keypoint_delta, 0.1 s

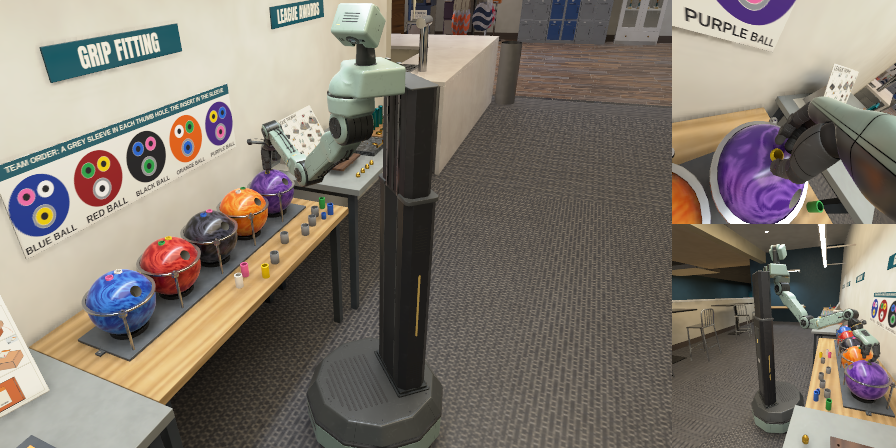R -359 859 2171, -7 100 1, -16 -2 99, 27, tips 20 33 149, 31 78 150, 8 80 150, -13 52 68. Base. Camera 1100, -2 48 88, 100 4 0

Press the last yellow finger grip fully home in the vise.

R498499511499500505501501496t500501500i500501500m500498500r500497507 B500500500
